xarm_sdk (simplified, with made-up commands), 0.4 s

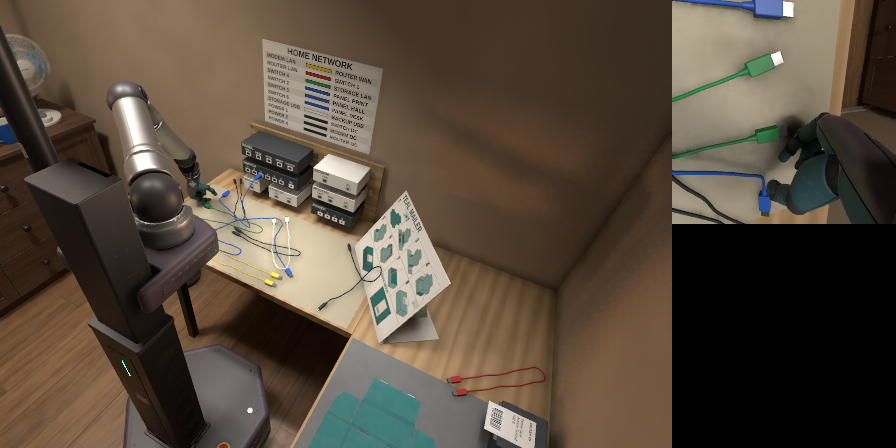R 529 306 30, 66 -35 -66, -41 58 -71, 13, tips 15 27 124, 15 67 126, 7 43 74, -10 40 66, -21 39 59. Base. Camera -411 -650 997, 71 29 -64, 45 -89 9
arm.set_servo_cartesian([529.1, 306.3, 30.1, -133.2, 14.1, -130.3])
arm.set_gripper_position(111)
arm.move_thumb(15.3, 27.2, 124.4)
arm.move_index(15.0, 66.5, 125.6)
arm.move_middle(6.6, 43.0, 73.7)
arm.move_ring(-9.6, 40.4, 65.8)
arm.move_little(-21.2, 39.3, 59.2)
base.move(0.0, 0.0, 0.0)

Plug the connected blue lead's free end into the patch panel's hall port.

arm.set_servo_cartesian([502.4, 320.0, 72.0, -133.2, 14.1, -130.3])
arm.set_gripper_position(110)
arm.move_thumb(15.3, 27.3, 124.4)
arm.move_index(15.0, 66.1, 125.5)
arm.move_middle(6.6, 43.2, 73.9)
arm.move_ring(-9.7, 40.5, 65.5)
arm.move_little(-20.7, 39.4, 59.1)
